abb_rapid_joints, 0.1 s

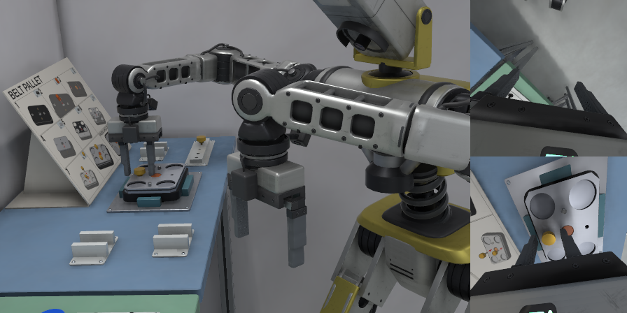R joints 54 96 -50 108 -85 93 146, 329 -472 906, 0 0 -100, -74 68 0, 45. L joints 105 35 -88 98 -77 99 -115, 437 128 982, 0 0 -100, 0 100 0, 110. Torso joints 324. Base. Camera 919 752 1373, -54 -78 -32, -81 59 -5
T_ROB_R: MoveAbsJ [54.0,96.0,-49.7,108.1,-85.3,93.0,146.0], vmax, fine, tool0;
T_ROB_R: g_MoveTo 45.4;
T_ROB_L: MoveAbsJ [104.5,35.0,-87.7,98.2,-76.6,98.7,-115.5], vmax, fine, tool0;
T_ROB_L: g_MoveTo 110.0;
Set_torso [323.7];
Set_base [0.0,0.0,0.0];

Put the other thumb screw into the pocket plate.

T_ROB_R: MoveAbsJ [54.6,96.3,-48.8,108.1,-84.7,94.3,145.7], vmax, fine, tool0;
